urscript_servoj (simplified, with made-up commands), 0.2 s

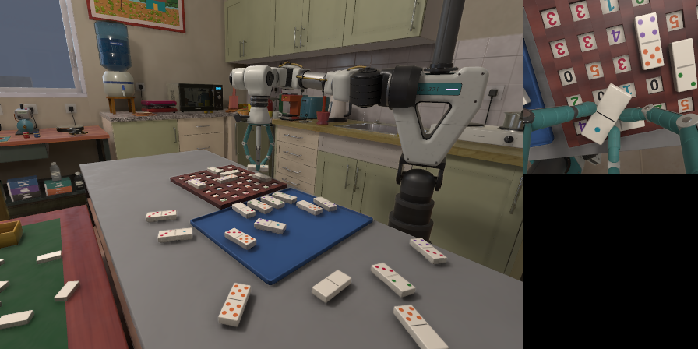R joints 79 115 -76 121 -85 86 -26, 276 -493 75, 1 0 -100, -84 -55 -1, 27, tips 0 -26 199, 11 12 197, -12 12 197. Torso joints 278. Base. Camera 1035 11 330, -80 -52 -30, -55 84 2
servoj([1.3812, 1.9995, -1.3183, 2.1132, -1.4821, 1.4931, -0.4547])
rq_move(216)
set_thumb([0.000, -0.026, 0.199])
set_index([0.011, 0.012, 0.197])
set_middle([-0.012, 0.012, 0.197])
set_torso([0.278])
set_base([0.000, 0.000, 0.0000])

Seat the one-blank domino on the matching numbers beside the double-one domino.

servoj([1.3649, 2.0196, -1.3240, 2.0756, -1.4780, 1.4758, -0.2855])
rq_move(238)
set_thumb([0.000, -0.011, 0.195])
set_index([0.003, 0.002, 0.193])
set_middle([-0.003, 0.002, 0.193])
